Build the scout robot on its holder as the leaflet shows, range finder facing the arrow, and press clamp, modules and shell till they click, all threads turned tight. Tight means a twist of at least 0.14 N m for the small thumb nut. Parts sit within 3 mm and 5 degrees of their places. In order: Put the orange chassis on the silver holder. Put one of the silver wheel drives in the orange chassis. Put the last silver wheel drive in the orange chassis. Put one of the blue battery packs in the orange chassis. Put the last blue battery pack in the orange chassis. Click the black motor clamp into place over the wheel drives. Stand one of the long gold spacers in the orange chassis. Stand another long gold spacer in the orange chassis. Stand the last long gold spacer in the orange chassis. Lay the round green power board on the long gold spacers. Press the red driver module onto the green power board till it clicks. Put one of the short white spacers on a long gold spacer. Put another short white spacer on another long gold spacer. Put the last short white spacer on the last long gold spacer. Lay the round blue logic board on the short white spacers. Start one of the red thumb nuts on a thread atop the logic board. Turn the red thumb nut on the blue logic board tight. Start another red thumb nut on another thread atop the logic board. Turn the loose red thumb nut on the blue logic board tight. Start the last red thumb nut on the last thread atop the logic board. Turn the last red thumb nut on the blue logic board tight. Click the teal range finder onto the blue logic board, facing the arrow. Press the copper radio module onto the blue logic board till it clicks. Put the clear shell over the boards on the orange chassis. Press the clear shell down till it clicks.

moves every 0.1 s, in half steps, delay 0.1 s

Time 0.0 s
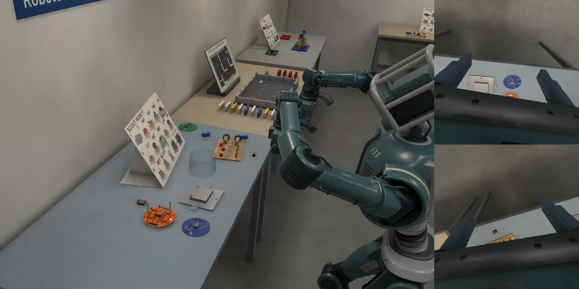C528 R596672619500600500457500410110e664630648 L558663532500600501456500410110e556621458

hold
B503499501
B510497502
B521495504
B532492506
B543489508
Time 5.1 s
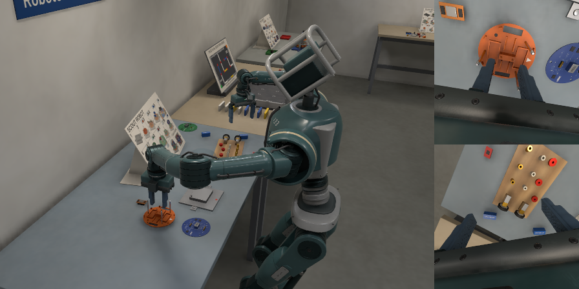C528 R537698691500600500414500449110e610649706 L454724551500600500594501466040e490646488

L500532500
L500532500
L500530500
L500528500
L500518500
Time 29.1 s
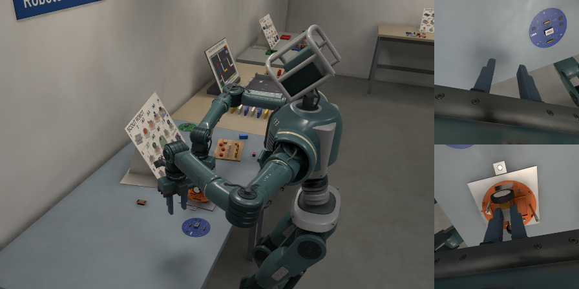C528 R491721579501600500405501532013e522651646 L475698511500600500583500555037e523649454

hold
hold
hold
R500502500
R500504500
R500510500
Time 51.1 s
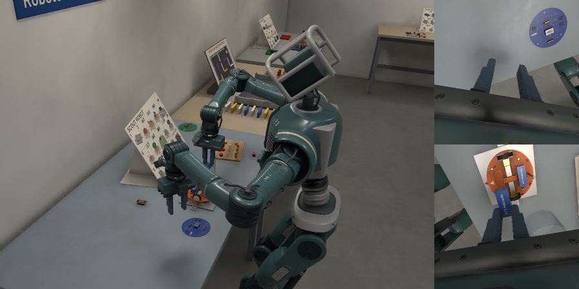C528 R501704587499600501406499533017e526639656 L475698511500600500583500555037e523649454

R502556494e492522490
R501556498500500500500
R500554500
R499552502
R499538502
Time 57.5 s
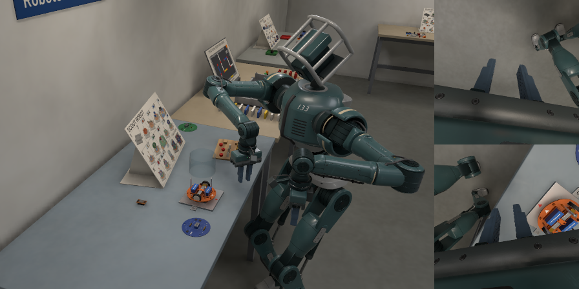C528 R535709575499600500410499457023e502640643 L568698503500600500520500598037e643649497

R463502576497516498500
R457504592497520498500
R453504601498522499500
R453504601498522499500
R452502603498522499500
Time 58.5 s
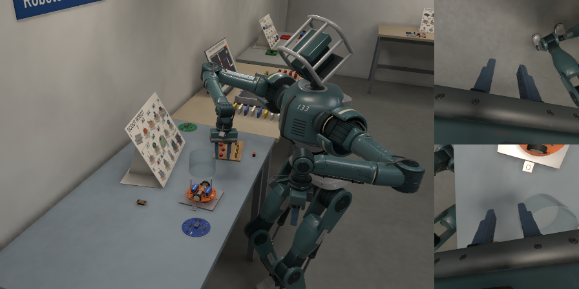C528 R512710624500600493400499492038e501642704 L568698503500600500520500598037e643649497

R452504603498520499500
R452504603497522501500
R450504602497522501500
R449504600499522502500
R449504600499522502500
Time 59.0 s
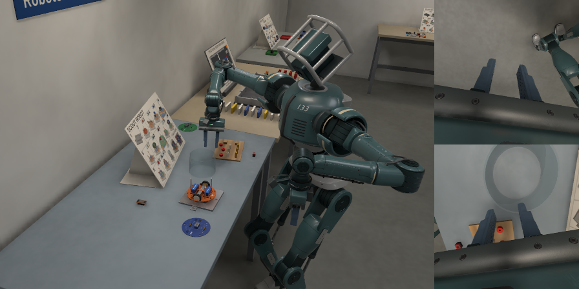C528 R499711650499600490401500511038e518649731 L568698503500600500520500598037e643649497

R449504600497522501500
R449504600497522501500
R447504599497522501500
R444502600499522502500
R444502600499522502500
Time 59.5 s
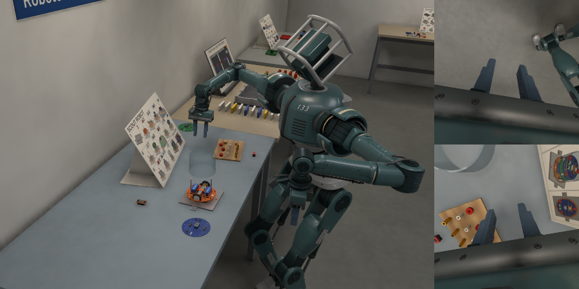C528 R485712677496599488405500531038e535655743 L568698503500600500520500598037e643649497

R444504600499522502500
R445504598499522502500e525510510
R442504599499522502500e517510504
R442504596499522502500e506506502
R440504595498522503500
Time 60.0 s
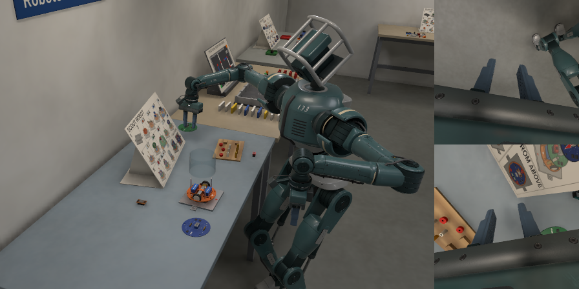C528 R470713703493599487413500549038e541657745 L568698503500600500520500598037e643649497

R436504594498522503500
R433502592499520502500
R428502589499520502500
R425502585498522503500
R425504582499522504500
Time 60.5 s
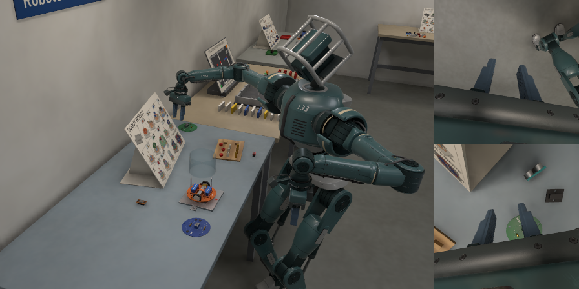C528 R453714727489598486424501565038e532654741 L568698503500600500520500598037e643649497

R430508571499520504500
R437514564501516503500e430490443
R451524547501512503500e439498444
R469538527501508503500
R485538512502504501500
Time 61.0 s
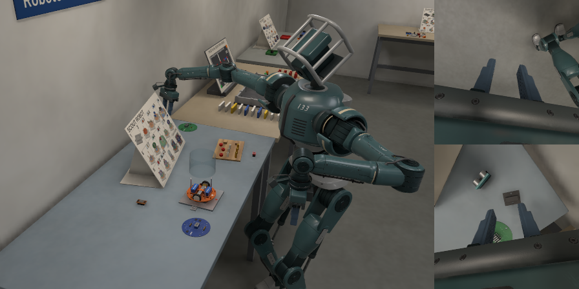C528 R437718743484598486434500575038e517654729 L568698503500600500520500598037e643649497

R495520504
hold
R500500500
hold
hold
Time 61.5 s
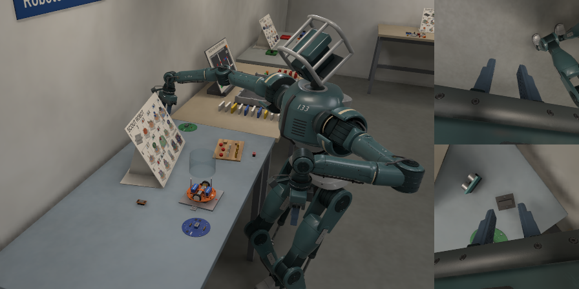C528 R436722744484598487435500576038e515655727 L568698503500600500520500598037e643649497

R499520497
R500538493
R500550493
R499550494
R499544497
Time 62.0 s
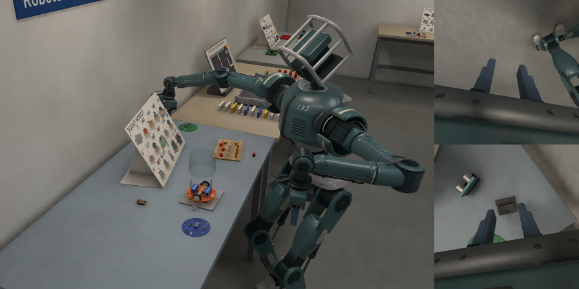C528 R436731743484598487435500576038e514659725 L568698503500600500520500598037e643649497

R501534498
R500518500
hold
hold
hold
R500500500500498500462
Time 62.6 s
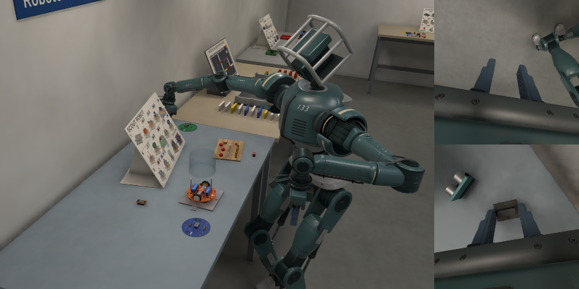C528 R436736743484598487435500576038e513661724 L568698503500600500520500598037e643649497

hold
R500500500500500500500
hold
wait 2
R500488500
R500470500
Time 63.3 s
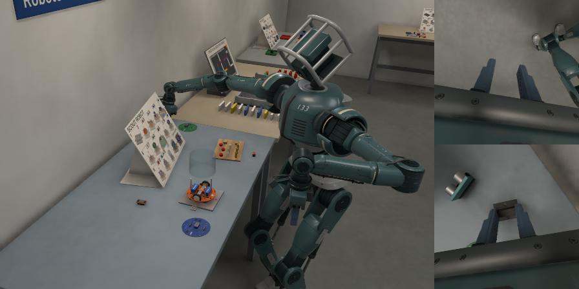C528 R436736743484598487435500576029e513661724 L568698503500600500520500598037e643649497

R504452498
R508442496500498500500
R522442486498490499500
R543452469498482499500
R561464452498474499500
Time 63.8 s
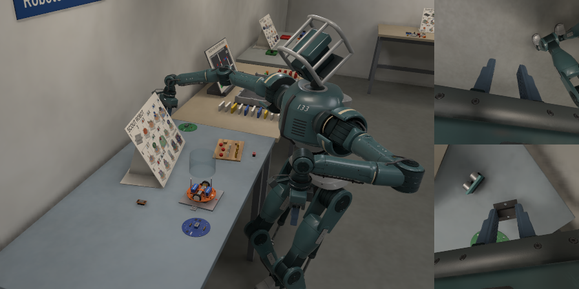C528 R439723741485598486431500573029e522654734 L568698503500600500520500598037e643649497

R577476441498468499500
R582486430498464499500
R580490419498462499500
R572490411498460499500
R564490406499460497500
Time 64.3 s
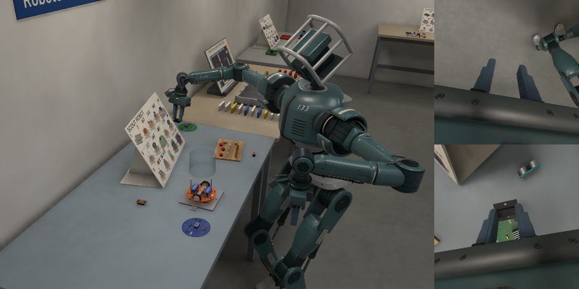C528 R459717723489598482413499549029e540656745 L568698504500600500520500598037e643649497

R556490400499460497500e514506505
R549490396498460499500e499504497
R545490395498462499500e489500495
R543490394498462499500
R544492397499462497500
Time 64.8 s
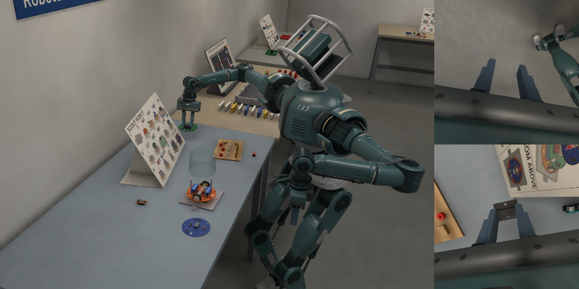C528 R473714697496598480401499516029e540656745 L568698503500600500520500598037e643649497

R542490396498462499500
R542488396498462499500
R542488396498462499500
R538488395498462499500
R533490394500462500500e438474453
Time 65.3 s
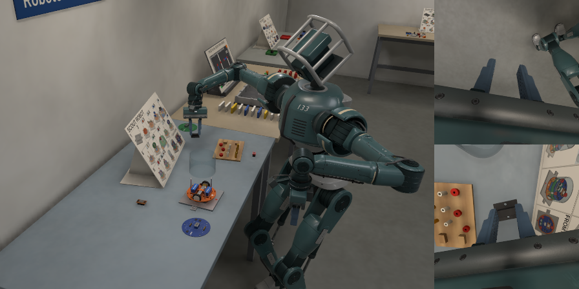C528 R484711670504598480402500481029e528653738 L568698503500600500520500598037e643649497

R529490394500462500500
R524488393500462500500
R521490391498462499500
R514488391498462499500
R508488392498462499500e439476408
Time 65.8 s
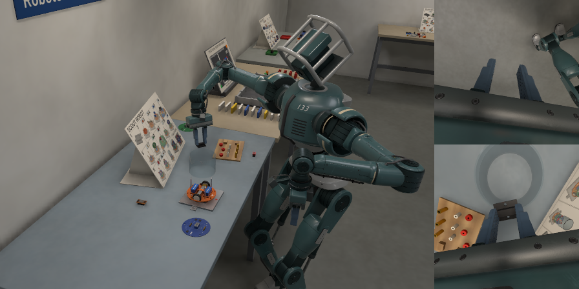C528 R491709642510598483414500448029e509646719 L568698503500600500520500598037e643649497

R507488391499462502500e444476397
R504488391499464502500e452484392
R504490391499464502500e460490388
R501490392500462500500e470492388
R502488390500462500500
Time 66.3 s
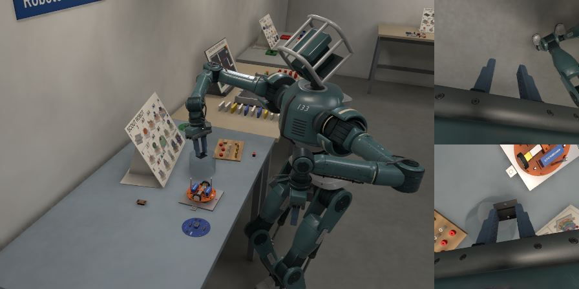C528 R492706613516598487437500423029e497642690 L568698503500600500520500598037e643649497

R503492393497464501500
R502498397497466501500
R502512412499470502500
R501534438499478502500
R500552464499488502500
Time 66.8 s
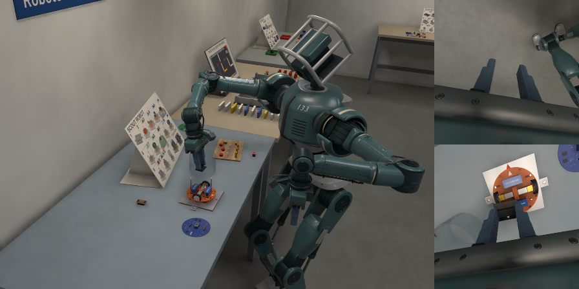C528 R493706587519598493463500407029e495645664 L568698503500600500520500598037e643649497

R497558486500494500500
R499556497
R500550500
R500540500
R499520502
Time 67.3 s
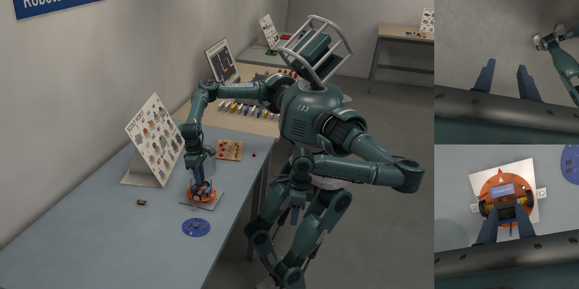C528 R493720584520598493467500406029e495652660 L568698503500600500520500598037e643649497

hold
hold
hold
R504504501
R507506500
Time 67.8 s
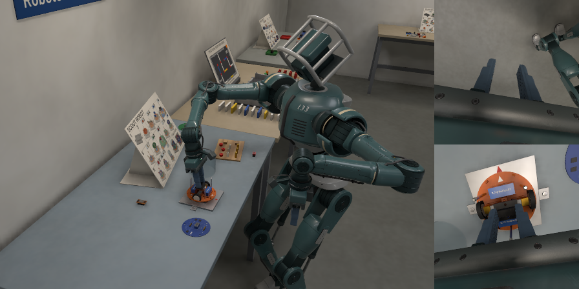C528 R493722584519598493467500406029e495653661 L568698503500600500520500598037e643649497

R506506502
Re501492503
hold
hold
R501502498500498500500
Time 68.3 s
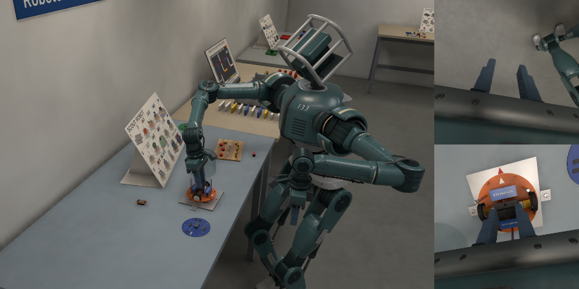C528 R494722585519598493467500406029e495652661 L568698503500600500520500598037e643649497

R501504498
R500510500
R499514502
R500516500
R500516500
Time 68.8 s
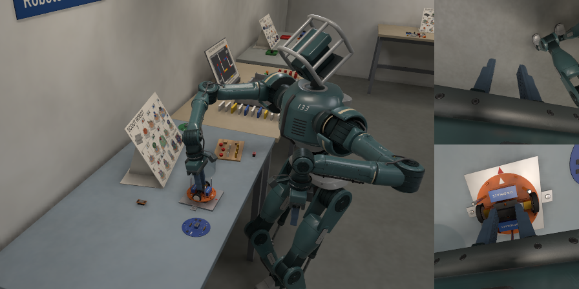C528 R494725584519598493468500405029e495654660 L568698503500600500520500598037e643649497

R500516500
R500522500
R500530500
R500534500
R500534500
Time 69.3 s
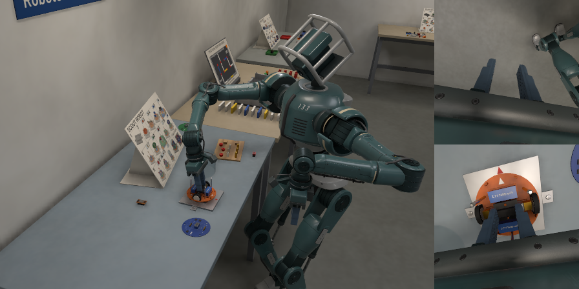C528 R494726584519598493468499405029e495654660 L569698504500600500520500598037e643649497

R500532500
R500518500
R500504500
R500498500
R500494500
hold
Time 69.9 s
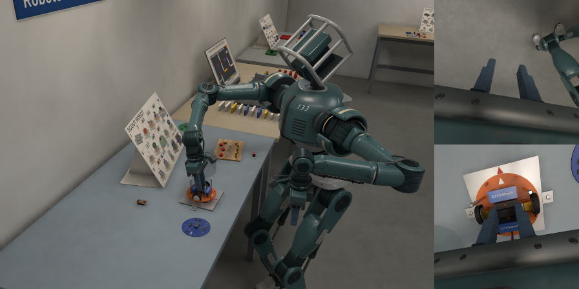C528 R494726584519598493468500405029e495654660 L568698503500600500520500598037e643649497

hold
hold
hold
R500502500
R500506500
hold
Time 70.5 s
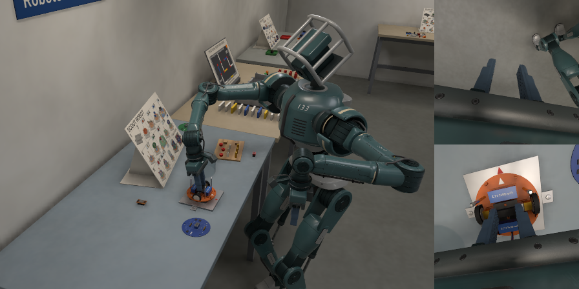C528 R494726584519598493468500405029e495654660 L568698503500600500520500598037e643649497

hold
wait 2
R500502500500500500510
R500502500500500500506
hold
hold
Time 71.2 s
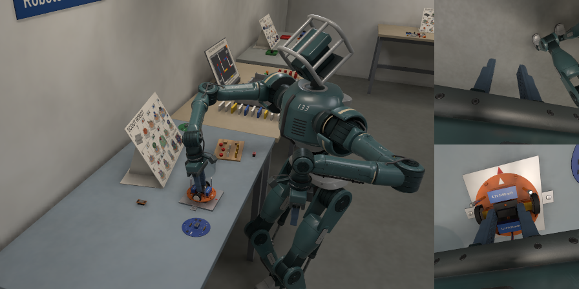C528 R494726584519598493468499405035e495654660 L568698503500600500520500598037e643649497

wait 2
R500480500
R500458500
R500438500
R500428500
R498432499
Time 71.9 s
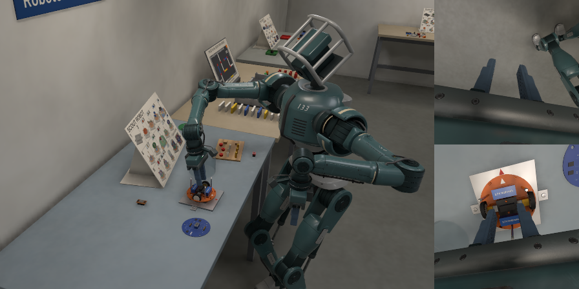C528 R494714584519598493468499405035e495649662 L568698503500600500520500598037e643649497

R500448500
R500472500
R500490500
hold
R500500500
B500501499
B499504493
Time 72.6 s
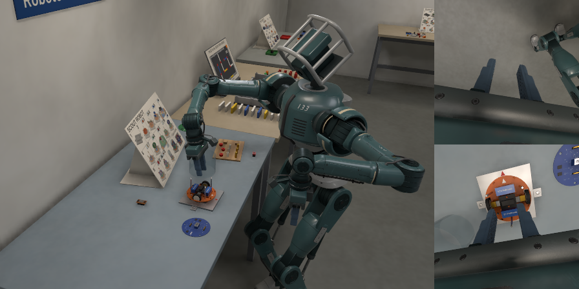C528 R494707584519598493468499405035e495645662 L568698503500600500520500598037e643649497

B497511482
B494520469
B493527459
B492531452
B492532449
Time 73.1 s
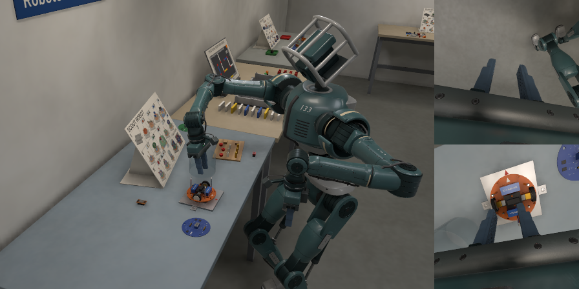C528 R496707589518598491459499409035e507645666 L562698501500600500529500596037e635649485

B492531451
B492528456
B494522466
B496514477
hold
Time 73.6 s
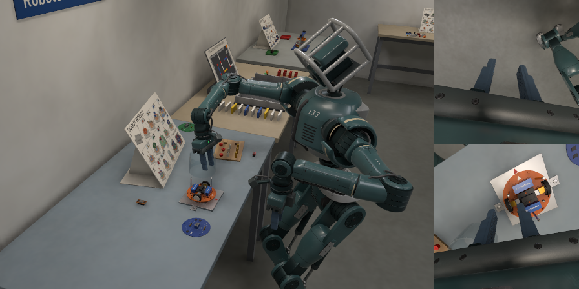C528 R501707595517598488445499416035e522645670 L552698498500600500544500590037e622649472

hold
hold
hold
hold
R510502521502506501484
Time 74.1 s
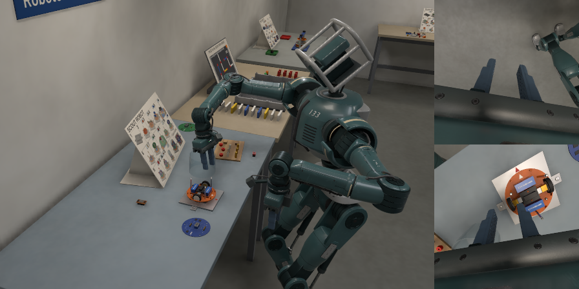C528 R500707595517598488445500417035e522645670 L552698498500600500544500590037e622649472

R520506545502512504500
R528510570504518505500
R536512582504520505500
R539512592504524505500
R541512596507524505500
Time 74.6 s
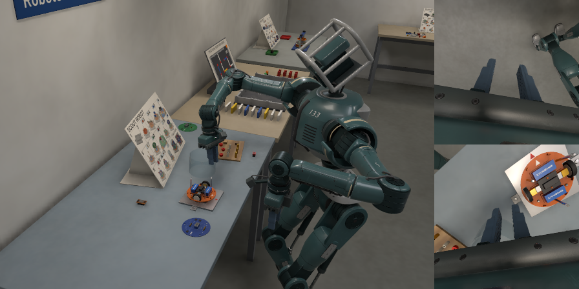C528 R507709611511599489434499425019e527644690 L552698498500600500544500590037e622649472

R543512597507524505500
R544512595507524505500e550492587
R542512594507524505500
R541512596508524503500
R542514599508526503500
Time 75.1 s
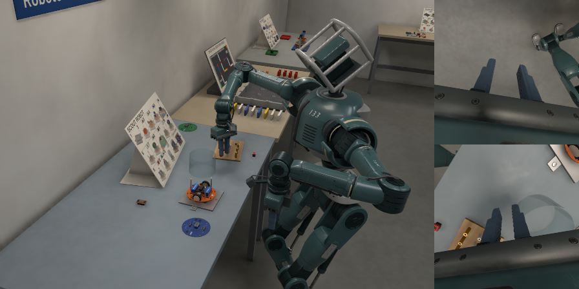C528 R518713636504600492419499442019e541644712 L552698498500600500544500590037e622649472

R543514597508526503500
R541512593508524503500
R540512587508522503500
R532510570506516502500
R523506552506512499500
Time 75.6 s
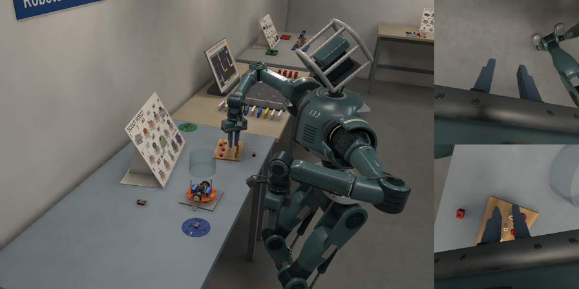C528 R529716660500600498408499461019e561649730 L552698498500600500544500590037e622649472

R511504527
R504502508503502499500
hold
R500500500
hold
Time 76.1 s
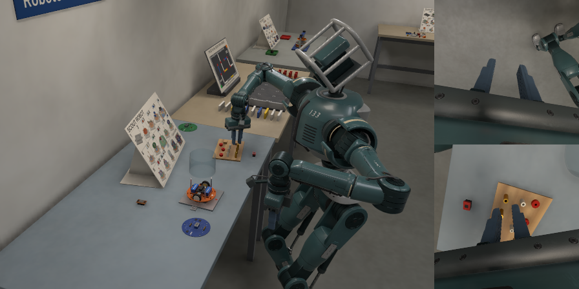C528 R531717665500600500407500464019e564650731 L552698498500600500544500590037e622649472

hold
hold
R497500501
hold
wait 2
R502518501
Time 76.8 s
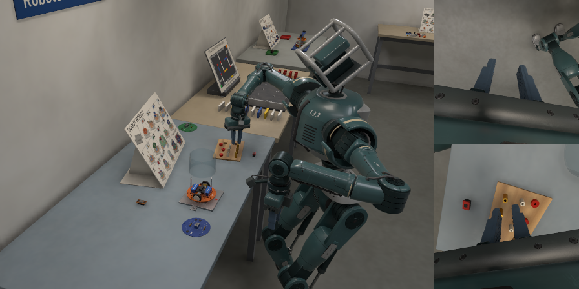C528 R531717665500600500407500464019e564650731 L552698498500600500544500590037e622649472

R503540502
R505552503
R503550502
R502544501e492502494
R500534500
